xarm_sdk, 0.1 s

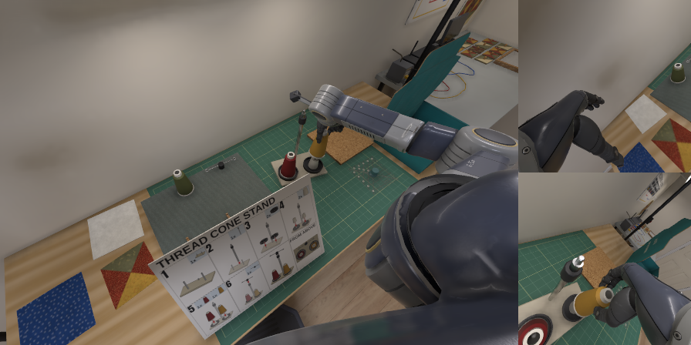R 521 -446 188, 0 0 -100, 51 -86 0, 34, tips 14 21 124, 24 70 126, 5 70 125, -10 43 56, -22 42 51. L 443 380 370, 0 0 -100, -100 0 0, 96, tips 15 12 123, 21 -106 124, 4 -106 125, -13 -107 122, -28 -104 102. Base. Head -23 54. Camera 101 -28 735, 54 -23 -81, -39 -92 0
right.set_servo_cartesian([521.1, -445.5, 187.9, 180.0, 0.2, 30.4])
right.set_gripper_position(302)
right.move_thumb(14.4, 20.5, 124.1)
right.move_index(23.9, 69.7, 125.6)
right.move_middle(5.5, 69.5, 125.1)
right.move_ring(-10.1, 42.7, 55.8)
right.move_little(-22.1, 42.2, 50.9)
left.set_servo_cartesian([443.3, 379.6, 370.5, 179.8, -0.1, -90.0])
left.set_gripper_position(850)
left.move_thumb(15.1, 12.0, 123.1)
left.move_index(21.1, -105.7, 124.2)
left.move_middle(4.0, -106.2, 125.3)
left.move_ring(-12.5, -106.9, 121.5)
left.move_little(-28.1, -104.4, 102.2)
base.move(0.0, 0.0, 0.0)
head.move(-22.9, 54.3)

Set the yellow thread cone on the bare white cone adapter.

right.set_servo_cartesian([520.3, -444.8, 170.3, 180.0, 0.1, 30.3])
right.set_gripper_position(173)
right.move_thumb(16.3, 41.5, 119.2)
right.move_index(23.1, 59.1, 122.6)
right.move_middle(5.5, 60.8, 122.2)
right.move_ring(-10.1, 42.6, 55.8)
right.move_little(-21.7, 42.2, 51.0)
left.set_servo_cartesian([443.2, 379.4, 370.6, 179.8, -0.1, -90.0])
base.move(-0.1, -0.1, 0.0)
head.move(-22.7, 54.2)
